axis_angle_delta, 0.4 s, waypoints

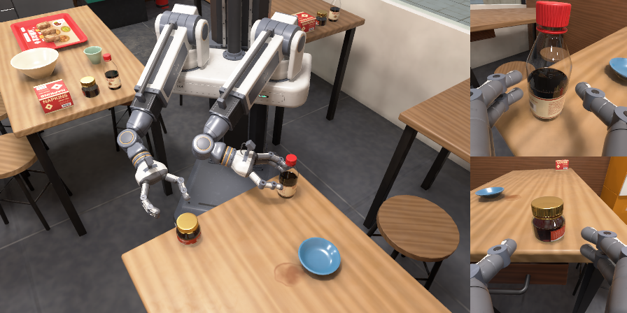R 627 -45 53, 64 72 -26, 75 -67 0, 77, tips 0 -48 146, 12 46 146, -12 47 146. L 474 245 71, 4 96 -26, 100 -3 1, 63, tips 0 41 145, 12 -39 147, -12 -39 146. Camera 1202 253 833, -71 -14 -69, -20 98 1

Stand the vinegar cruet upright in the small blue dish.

right position: 0.0 0.0 0.0; gripper: 7.8; thumb: 0.0 -0.1 -0.1; index: 0.0 0.0 0.0; middle: 0.0 0.0 0.0
left position: 0.0 1.7 -0.9; rotation: -0.85 -0.11 -0.51 0.2; gripper: 3.8; thumb: 0.0 -0.8 0.0; index: 0.0 0.8 0.0; middle: 0.0 0.8 0.0
